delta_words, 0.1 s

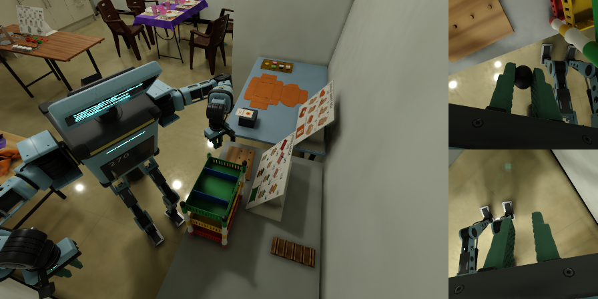R -457 713 146, 0 100 1, -70 1 -71, 22. L -33 766 700, 1 100 0, -80 1 -60, 19. Base. Camera 1070, 0 75 66, 100 0 0

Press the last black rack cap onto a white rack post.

R right 0 L left 18 up 33 near 36 tipaway 0 close 19 B500500500
